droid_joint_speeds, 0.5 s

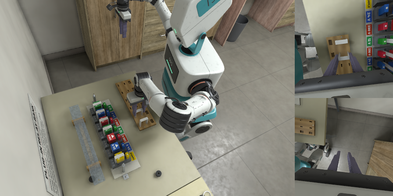R joints 150 79 -122 115 -69 110 22, 334 -390 192, 0 0 -100, 25 -97 0, 31. L joints 126 32 -119 129 -70 66 11, 317 117 57, 0 0 -100, 96 27 0, 43. Torso joints 217. Base. Camera 478 678 952, -20 -57 -80, -97 21 10

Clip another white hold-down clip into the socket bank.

[0.00, 0.00, 0.00, 0.00, 0.00, 0.00, 0.00, 0.76, 0.12, 0.10, 0.06, -0.09, 0.18, 0.15, -0.19, 0.74, -0.001, 0.000, 0.000, 0.000]
